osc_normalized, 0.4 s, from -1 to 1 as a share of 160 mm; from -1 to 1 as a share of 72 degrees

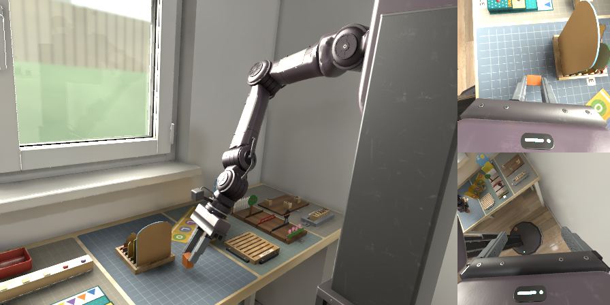R 373 -113 470, 0 54 -84, 93 -31 -19, 110. L -239 406 48, -53 4 -85, 7 100 0, 27. Base. Camera -612 -185 486, 60 76 -23, 79 -60 9

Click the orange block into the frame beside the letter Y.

[0.001, 0.002, 0.000, 0.000, 0.000, 0.000, -1.00, 0.318, 0.019, 0.440, -0.103, -0.079, -0.201, 0.71, 0.000, 0.000, 0.000]
